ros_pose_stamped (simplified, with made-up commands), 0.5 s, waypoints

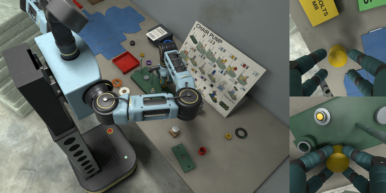R 433 -93 82, -1 0 -100, 26 97 0, 11, tips 19 -13 131, 19 14 130, -19 14 130, -19 -14 130. L 184 766 57, 0 0 -100, 97 -26 0, 32, tips 19 24 131, 19 -24 131, -19 -24 131, -19 24 131. Base. Camera -36 -631 999, 30 46 -83, 84 -54 0
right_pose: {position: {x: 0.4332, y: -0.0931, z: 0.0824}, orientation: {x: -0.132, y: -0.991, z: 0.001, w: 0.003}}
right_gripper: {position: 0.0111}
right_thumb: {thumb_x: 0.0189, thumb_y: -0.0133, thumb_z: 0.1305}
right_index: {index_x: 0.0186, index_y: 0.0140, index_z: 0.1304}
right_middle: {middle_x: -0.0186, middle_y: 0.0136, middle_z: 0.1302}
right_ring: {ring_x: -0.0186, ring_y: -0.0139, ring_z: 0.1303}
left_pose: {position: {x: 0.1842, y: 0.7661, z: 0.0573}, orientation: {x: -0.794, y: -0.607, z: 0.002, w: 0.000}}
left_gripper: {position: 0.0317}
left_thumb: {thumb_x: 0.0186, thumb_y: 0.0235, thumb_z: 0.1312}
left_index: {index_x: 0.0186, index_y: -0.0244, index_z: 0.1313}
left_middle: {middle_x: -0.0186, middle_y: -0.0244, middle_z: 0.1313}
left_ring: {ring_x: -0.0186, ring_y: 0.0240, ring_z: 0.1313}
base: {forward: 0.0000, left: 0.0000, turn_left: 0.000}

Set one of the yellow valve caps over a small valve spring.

right_pose: {position: {x: 0.4333, y: -0.0934, z: 0.0799}, orientation: {x: -0.384, y: -0.923, z: 0.001, w: 0.003}}
right_gripper: {position: 0.0000}
right_thumb: {thumb_x: 0.0188, thumb_y: -0.0057, thumb_z: 0.1280}
right_index: {index_x: 0.0191, index_y: 0.0030, index_z: 0.1259}
right_middle: {middle_x: -0.0181, middle_y: 0.0031, middle_z: 0.1257}
right_ring: {ring_x: -0.0181, ring_y: -0.0033, ring_z: 0.1258}
left_pose: {position: {x: 0.1842, y: 0.7662, z: 0.0572}, orientation: {x: -0.794, y: -0.607, z: 0.002, w: 0.000}}
left_gripper: {position: 0.0316}
left_thumb: {thumb_x: 0.0186, thumb_y: 0.0242, thumb_z: 0.1304}
left_index: {index_x: 0.0186, index_y: -0.0248, index_z: 0.1306}
left_middle: {middle_x: -0.0186, middle_y: -0.0248, middle_z: 0.1306}
left_ring: {ring_x: -0.0186, ring_y: 0.0248, ring_z: 0.1306}
